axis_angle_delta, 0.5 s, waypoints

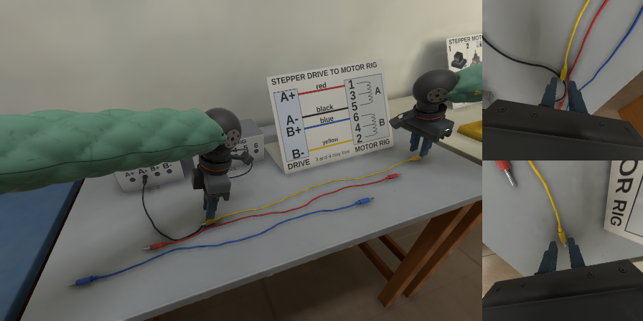R 775 -320 41, 3 -26 -97, 99 11 0, 22. L 682 339 48, -6 25 -97, -99 -16 2, 22. Camera 314 297 444, 81 -10 -58, -18 -98 -7

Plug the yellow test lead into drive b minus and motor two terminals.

right position: 0.0 -0.1 -2.5; rotation: -0.01 -0.03 1.00 0.4
left position: 0.1 -0.1 -1.8; rotation: -0.22 0.82 0.53 5.4; gripper: 1.6
